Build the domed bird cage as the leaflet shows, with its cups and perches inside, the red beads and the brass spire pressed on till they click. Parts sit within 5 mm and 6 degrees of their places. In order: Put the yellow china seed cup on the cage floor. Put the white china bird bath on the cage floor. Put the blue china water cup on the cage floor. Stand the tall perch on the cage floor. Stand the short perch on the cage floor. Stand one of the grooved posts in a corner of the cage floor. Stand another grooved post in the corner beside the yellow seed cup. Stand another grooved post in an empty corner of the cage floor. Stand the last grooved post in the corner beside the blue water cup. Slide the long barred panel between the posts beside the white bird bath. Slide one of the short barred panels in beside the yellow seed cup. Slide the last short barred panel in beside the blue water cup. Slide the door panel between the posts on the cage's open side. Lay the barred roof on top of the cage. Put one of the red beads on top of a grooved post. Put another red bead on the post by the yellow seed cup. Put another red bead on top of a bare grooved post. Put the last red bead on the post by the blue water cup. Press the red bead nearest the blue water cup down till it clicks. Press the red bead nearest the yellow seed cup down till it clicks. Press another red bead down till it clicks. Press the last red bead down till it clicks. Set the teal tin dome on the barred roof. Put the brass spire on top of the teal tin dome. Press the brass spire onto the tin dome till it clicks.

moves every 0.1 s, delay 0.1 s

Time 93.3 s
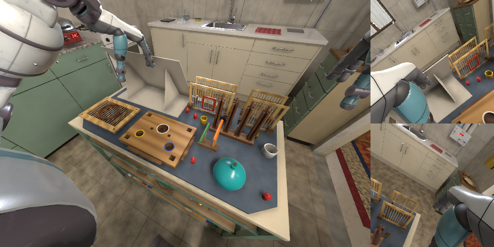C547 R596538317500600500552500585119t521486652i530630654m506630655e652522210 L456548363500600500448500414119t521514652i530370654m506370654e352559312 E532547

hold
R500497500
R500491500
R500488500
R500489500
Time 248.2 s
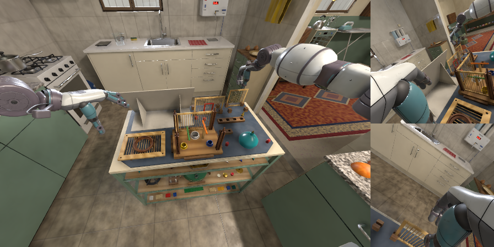C546 R598606450500600500487500599030t521533653i530583655m505583654e637545315 L425587345526595514455525415119t521514652i530370654m506370654e335540221 E486546

R500520499
R500525500
R500521500
R500512500
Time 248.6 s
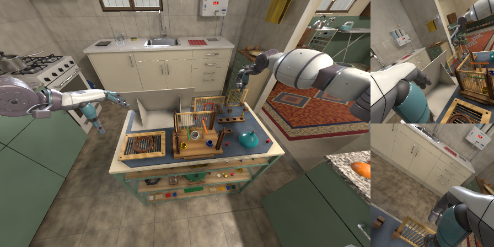C546 R598613450500600500487500599030t521533653i530583655m505583654e636547316 L425587345526595514455525415119t521514652i530370654m506370654e335540221 E486546

R500504500
hold
hold
hold
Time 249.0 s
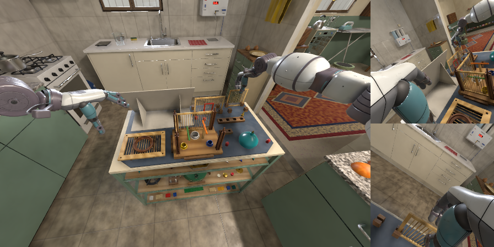C546 R598616450500600500487500599030t521533653i530583655m505583654e636549316 L425586345526595514455525415119t521514652i530370654m506370654e335540221 E486546

hold
Rt500504500i500496500m500496500
Rt500506500i500494500m500495500
Ri500494500m500495500
Rt500505500i500494500m500495500
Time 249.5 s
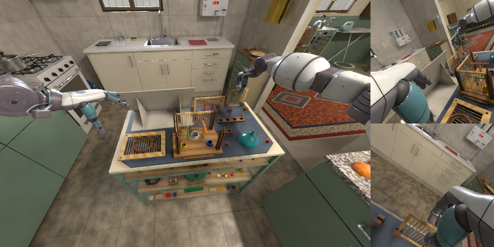C546 R598616450500600500487500599022t521537653i530579655m505579654e636549316 L425587345526595514455525415119t521514652i530370654m506370654e335540221 E486546

Rt500504500i500494500m500495500
Rt500504500i500494500m500495500
Rt500505500i500494500m500495500
Rt500505500i500493500m500495500
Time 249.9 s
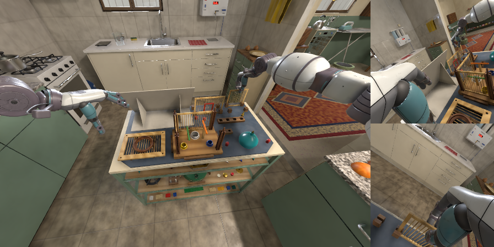C546 R598616450500600500487500599010t521542653i530572655m505573655e636549316 L425587345526595514455525415119t521514652i530370654m506370654e335540221 E486546

Rt500505500i500493500m500495500
Rt500505500m500494500
Rt500503499i500496498m500499499
Rt501507497i499494497
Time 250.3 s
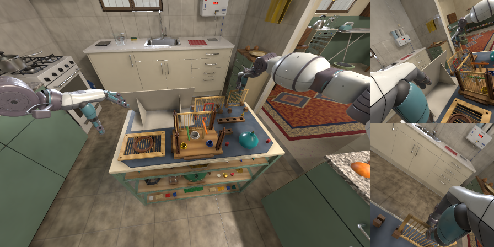C546 R598616450500600500487500599002t521545654i530567656m505567655e636549316 L425586345526595514455525415119t521514652i530370654m506370654e335540221 E486546

Rt501511496i499492496m501499498
Rt501511496m501498499
R500494500i500491497
R500483500t501510497
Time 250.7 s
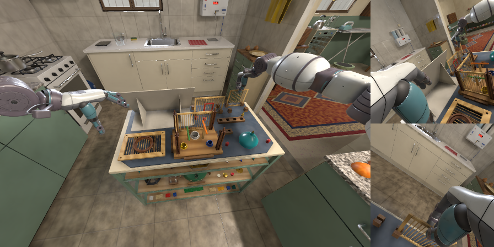C546 R598616450500600500487500599001t521546653i529567655m506568654e636549316 L425587345526595514455525415119t521514652i530370654m506370654e335540221 E486546

R500476500
R500475499e502489499
R500482499
hold
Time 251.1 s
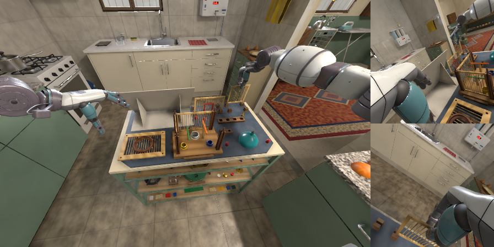C546 R598607450500600500487500599001t521546653i530566655m506568654e637546315 L425587345526595514455525415119t521514652i530370654m506370654e335540221 E486546

R500500500
hold
hold
R499489499
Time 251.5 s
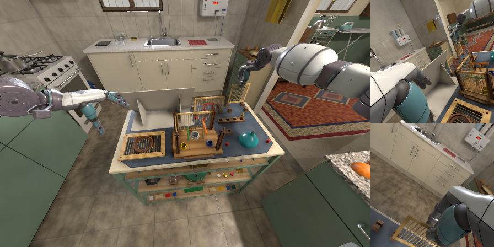C546 R598606450500600500487500599001t521546653i530566655m506569654e637545315 L425587345526595514455525415119t521514652i530370654m506370654e335540221 E486546

R498477497500499500500
R494465492500494500500
R490459486500488500500
R484456480500485501500e510487491
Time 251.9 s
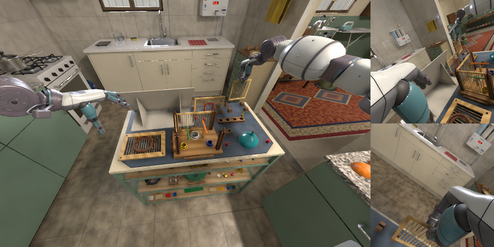C546 R597595448500600500481500598001t521546653i530566655m506569654e638542314 L425587345526595514455525415119t521514652i530370654m506370654e335540221 E486546

R481458476500483501500e511488488
R479462473500482501500e510491489
R478465471500482501500e509490491
R477471469499482501500
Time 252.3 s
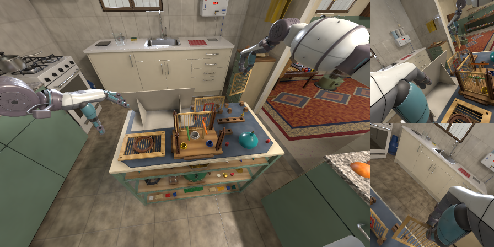C546 R588578437500600502457498590001t521546653i530566655m506569654e643538310 L425587345526595514455525415119t521514652i530370654m506370654e335540221 E486546

R477471469499482502500t503510497m500497499
R478472469499482502500
R478474468499482501500
R478476467500482501500
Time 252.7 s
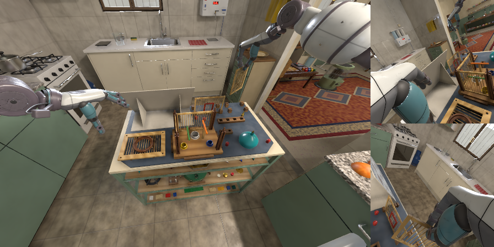C546 R579565423498600502435498576001t521546653i530566655m506568654e646535306 L425586345526595514455525415119t521514652i530370654m506370654e335539221 E486546

R480478466500482501500
R481480465499482501500
R481481463499482502500e504495495
R480484462499482502500e506495492
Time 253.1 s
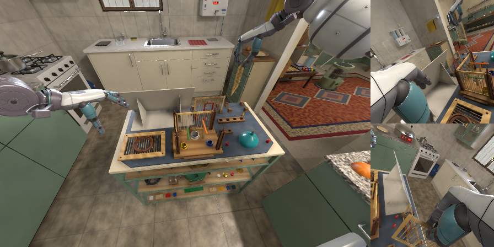C546 R570555409497600502417496556001t521546653i530566655m506568654e649534303 L425586345526595514455525415119t521514652i530370654m506370654e335540221 E486546

R480486460499482501500
R479489459499482501500
R477490459499482501500
R474495458499483501500
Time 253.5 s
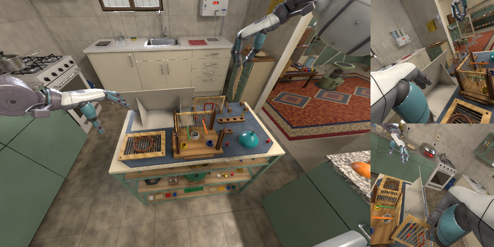C546 R561549391495600502406495533001t521546653i530566655m506568654e651533300 L425586344526595514455525415119t521514652i530370654m506370654e335539220 E486546

R472499458499483501500
R471505458499483501500e500501500
R471511460499483501500e500501500
R475521467499486501500
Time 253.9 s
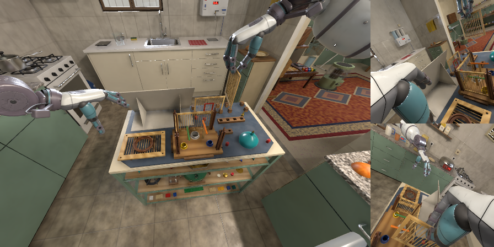C546 R550550373495600501400495508001t521546653i530566655m506568654e652533299 L425586344526595514455525415119t521514652i530370654m506370654e335540221 E486546

R482529476499490501500
R491530488
R497523496
R500513499
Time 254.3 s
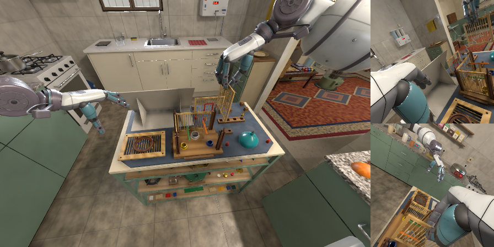C546 R543561365494600500400494496001t521546653i530566655m506568654e653536298 L425586345526595514455525415119t521514652i530370654m506370654e335540221 E486546

R500504500
hold
hold
hold
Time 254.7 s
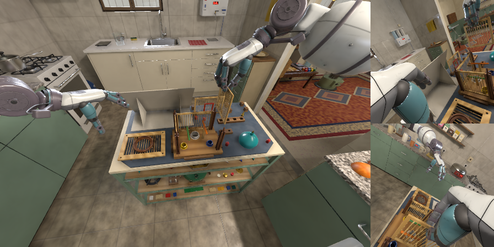C546 R543563365494600500400494496001t521546653i530566655m506568654e653537298 L425586345526595514455525415119t521514652i530370654m506370654e335540221 E486546

hold
R500507500500499500500
R500514500500498501500
R500517500
R500515500
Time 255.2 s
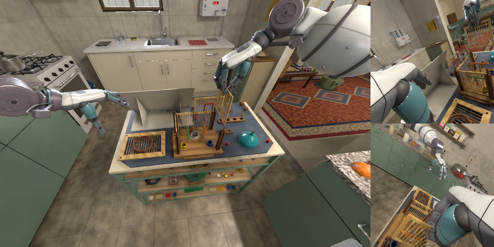C546 R543566365493600500400493495001t521546653i530566655m506568654e653538297 L425586345526595514455525415119t521514652i530370654m506370654e335540221 E486546

R500508500
R500503500
R500500500
hold
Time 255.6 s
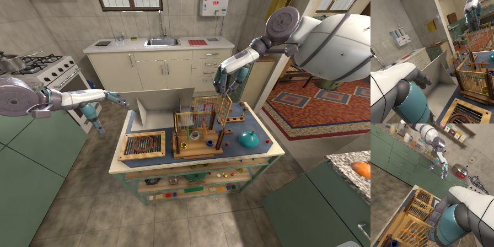C546 R543570365493600500400493495001t521546653i530566655m506568654e653540297 L425586345526595514455525415119t521514652i530370654m506370654e335540221 E486546

R500500500
R500503500
R500506500
R501508500
R500507500e501498499
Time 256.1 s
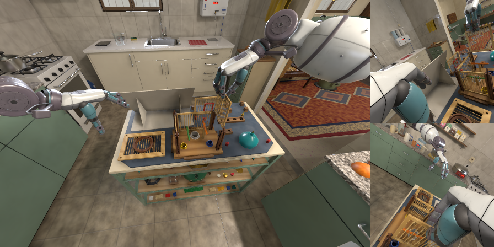C546 R543572365493600499400493495001t521546653i530566655m506568654e654540297 L425586345526595514455525415119t521514652i530370654m506370654e335540221 E486546

R500504500
hold
hold
hold
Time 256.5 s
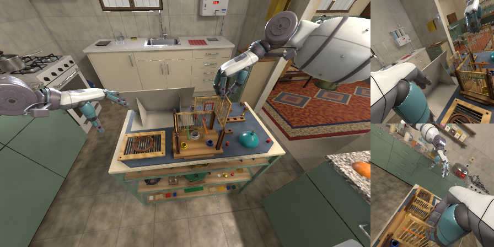C546 R543572365493600500400493495001t521546653i530566655m506568654e654539296 L425585344526595515455525415119t521514652i530370654m506370654e335539220 E486546

R500509499501500500500
R500519499
R500526498501500500500
R501530497502500500500
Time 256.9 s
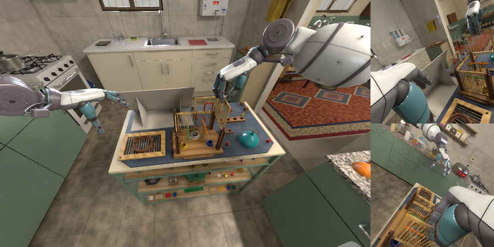C546 R543577364493600501400493495001t521546653i530566655m506568654e655540295 L425586344526595514455525415119t521514652i530370654m506370654e335539220 E486546

R501533498
R500533498
R500533499e501505497
R500533500e501503498
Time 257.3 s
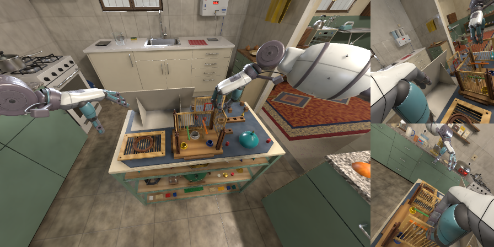C546 R543592364493600502400493494001t521546653i530566655m506568654e656544293 L425586344526595514455525415119t521514652i530370654m506370654e335539220 E486546

R500532500
R500533499
R500524500
R500519500501500500500
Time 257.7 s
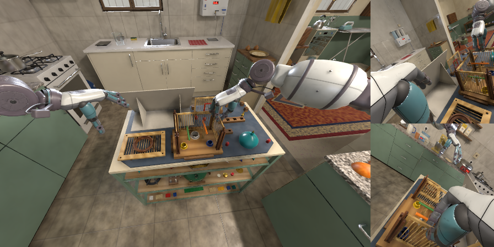C546 R543606364493600502400493494001t521546653i530566655m506568654e656546293 L425586344526595514455525415119t521514652i530370654m506370654e335539220 E486546

R500510500
hold
hold
hold
Rt502505499i500496499m500498499
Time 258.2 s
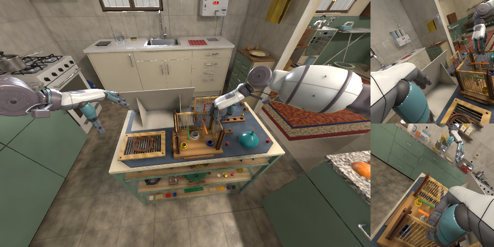C546 R543609364493600503400493494001t521545653i530566655m506568654e656548293 L425586344526595514455525415119t521514652i530370654m506370654e335539221 E486546

Rt499500500i500499500m500499500
Rt500499500i500501500m500501500
hold
Rt501500500i500501500m500502500
Rt500499500i500501500m500502500
Rt500495500i500506500m500505500
Rt500491500i500512499m500508500
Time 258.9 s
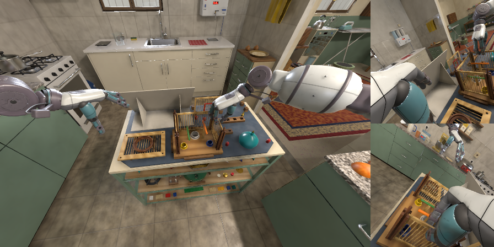C546 R543610364493600503400493494005t521544653i530568655m506571655e656548293 L425586344526595514455525415119t521514652i530370654m506370654e335539220 E486546

Rt500490500i500513499m500509500
Rt500494500i500508500
Rt500499500
hold
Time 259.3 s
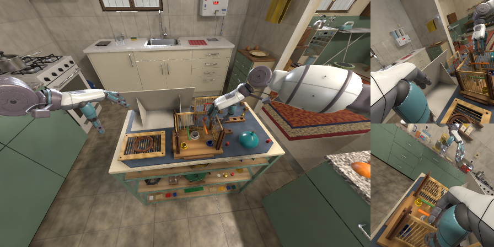C546 R543610364493600503400493494026t521534653i530581654m506580654e656548293 L425586344526595514455525415119t521514652i530370654m506370654e335539221 E486546

Rm500501500
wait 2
R500489500 L504491503t500497501i500503501m500503500
R501477500 L509482507t500494501i500507501m500507500
R508468500499504501500 L521479515499497501500t500491501i500509501m500510500
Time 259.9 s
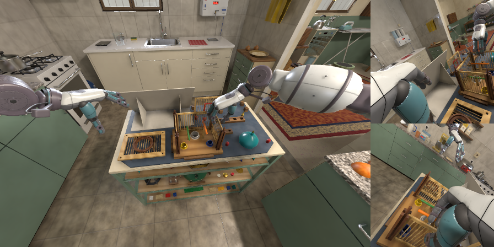C546 R543608364493600503400493494026t521535653i530581655m506581655e656547293 L426585345526595514455525415119t521513652i530371654m506371654e335539221 E486546

R517464499499508502500 L533483524498495502500t500490500i500510500m500511500e511489545
R530464499498512504500 L541488530498494503500t500490500i500509500m500510500e515488554
R540467498498515505500 L543493532498493503500t500489500i500510500m500510500e520490558
R544472498498516506500 L544497531498492503500t500489500i500510500m500511500e523493558
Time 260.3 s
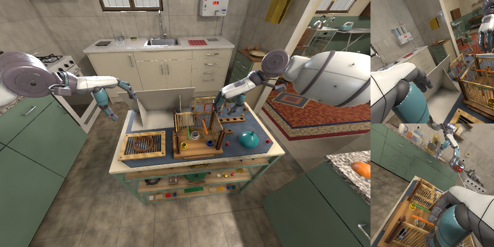C546 R550593364490600502401490505026t521535653i530581655m506582655e661543285 L438578354523596513459522411096t522500653i530385655m506384654e339535238 E486546

R544475498498517506500 L543498531498492503500t500489500i500510500m500511500e527491557
R544478499498517505500 L543498531498492503500t500489500i500510500m500511500
R544481500498517505500 L544499531498492503500t500489500i500511500m500510500
R545488500498517505500 L544503531498492503500t500490500i500511500m500511500e536494553
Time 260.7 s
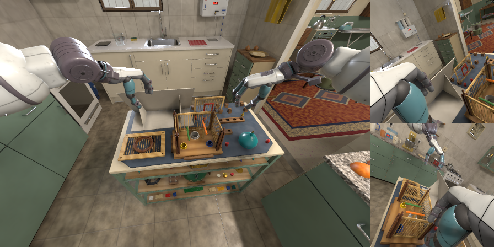C546 R569582363483598503406483530026t521535653i530581655m506582655e669539266 L456577368518598512469517406069t522487653i530398655m506398654e350532263 E486546

R547489501498517506500 L545501532498491503500t500491500i500511500m500511500e541490552
R550494502498517505500 L545501531498491504500t500491500i500511500m500511500e546491551
R551498503498517505500 L545499530498491504500t500491500i500506500m500505500e548490547
R549509503498516505500e505497468 L544502530497491503500t500497500i500505500m500505500e550492544
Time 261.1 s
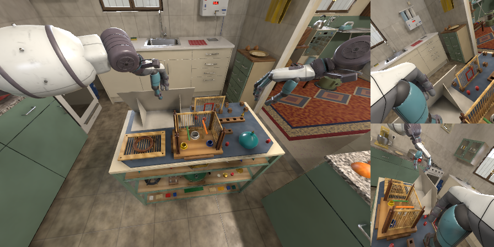C546 R589577363476597505419477553026t521535653i530581655m506582655e674535248 L475577381512599509481511403043t522475653i530412655m506412655e367528285 E486546

R543516504499515504500e503499474 L544502531498492503500t500497500e551495540
R529520504499510503500 L544505531498492503500t500497499i500504499m500501499e555496538
R514519502500505501500 L544506530498492503500t501484496i500511497m500505498e556496534
R505513501500502500500 L544508530498492503500t500498500i500499500m500501500e557497530
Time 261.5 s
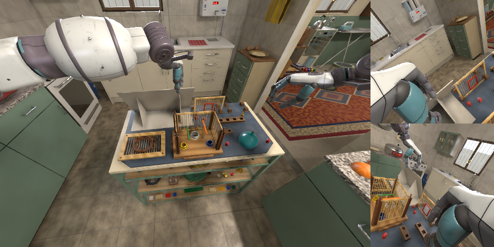C546 R606582365471595508433474569026t521535653i530581655m506582655e675534238 L494578395507600506493506400032t522469653i530417655m506416654e389526303 E486546

L544510530498492503500t500496499i500502499m500502500e561499528
R500500499 L544512529498492503500t499506502i500494501m500498501e561503524
L544514528499493503500e562507521
L543517528499493503500e563510517
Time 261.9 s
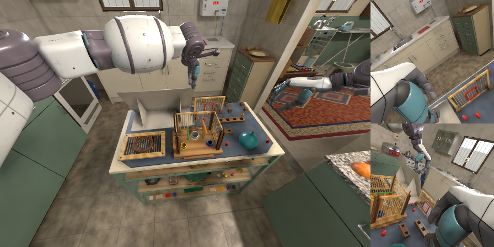C546 R608586365471595508434474571026t521535653i530581655m506582655e675534237 L513582407503600501505501400024t522463652i530420654m506418654e415525315 E486546

L541520528499494502500e562511513
L540523528e559521510
L538526526e553531506
L532532521
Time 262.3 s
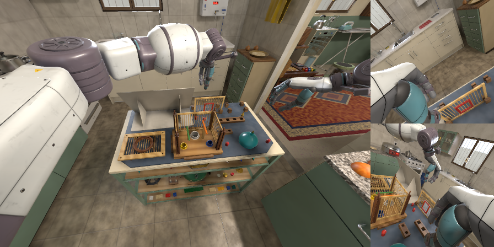C546 R608586365471595509434474571026t521535653i530581655m506582655e675534237 L530589419500600499513499401030t521467653i530417654m506417654e442531321 E486546

L525535517
L514532510
L505524503
L499513501
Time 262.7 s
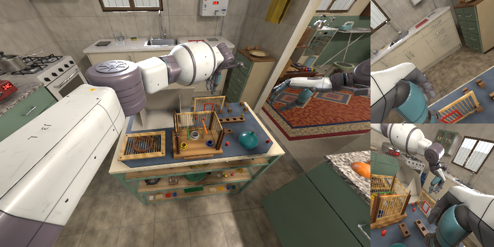C546 R608586365471595508434474571026t521535653i530581655m506582655e675534237 L541603426500600499513499401030t521467653i530417654m506417654e459542322 E486546

L499505500
hold
hold
hold
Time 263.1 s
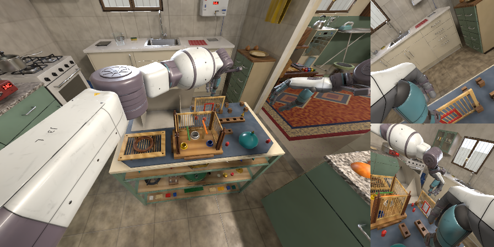C546 R608585365471595509434474571026t521535653i530581655m506582655e676534237 L542606426500600500513500401030t521467653i530417654m506417654e459544322 E486546

hold
L500511500
L500521500
L500524500
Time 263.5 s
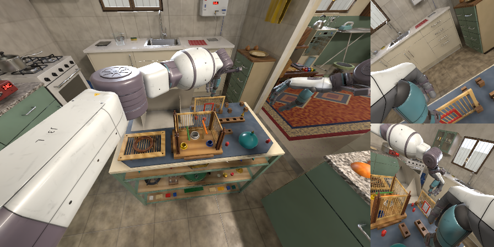C546 R608586365471595509434474571026t521535653i530581655m506582655e675534237 L541608426500600500513500401030t521467653i530417654m506417654e459545322 E486546

L500520501e503507500
L500513500
hold
L500499500
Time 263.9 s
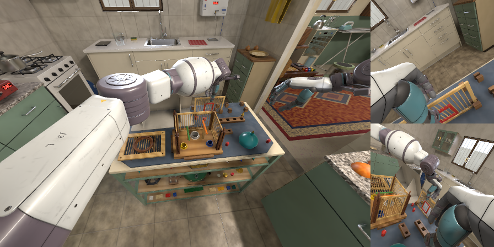C546 R608586365471595508434474571026t521535653i530581655m506582655e675534237 L542616426500600500513500401030t521467653i530417654m506417654e460549321 E486546

hold
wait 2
Lt500495500i500502500m500503500
Lt500494500i500504500m500505500
Lt500494500
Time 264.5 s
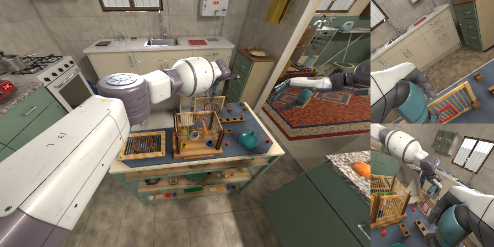C546 R608586365471595509434474571026t521535653i530581655m506582655e675534237 L542616426500600500512500401028t521466653i530417654m506417654e460549321 E486546

Lt500495500i500504500m500505500
Lt500496500i500504500m500505500
Lt500496500i500504500m500505500
Lt500496500i500504500m500505500
